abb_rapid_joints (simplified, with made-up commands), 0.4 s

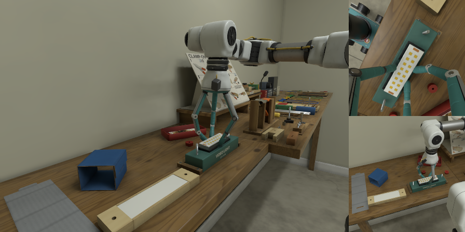R joints 99 21 -86 113 -88 92 -89, 388 45 54, 6 2 -100, 100 2 6, 35, tips 0 -31 199, 18 10 198, -17 11 198. Torso joints 289. Camera 90 526 256, 67 -71 -22, -73 -68 -3
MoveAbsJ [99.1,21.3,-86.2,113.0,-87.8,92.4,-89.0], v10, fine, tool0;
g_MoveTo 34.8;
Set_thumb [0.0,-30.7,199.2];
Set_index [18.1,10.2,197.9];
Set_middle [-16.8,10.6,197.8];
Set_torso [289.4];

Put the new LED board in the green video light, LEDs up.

MoveAbsJ [97.7,21.1,-86.1,109.7,-84.6,93.2,-92.1], v40, fine, tool0;
g_MoveTo 19.3;
Set_thumb [0.0,-8.1,193.3];
Set_index [14.5,-3.5,195.0];
Set_middle [-12.7,-3.9,194.6];
